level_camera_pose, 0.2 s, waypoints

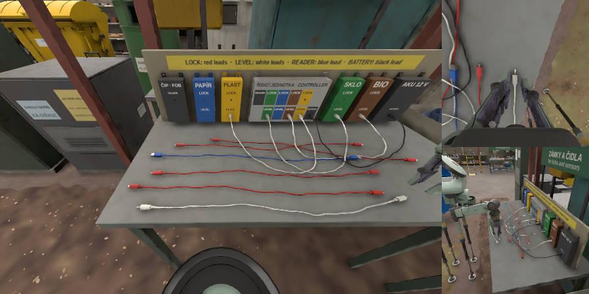R 541 328 222, 7 100 2, 24 0 -97, 21. Base. Head 0 42. Camera 409, 0 67 74, 100 0 0
R635582306507600502524500403021 B500500500 E500500

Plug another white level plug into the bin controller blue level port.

R633585305
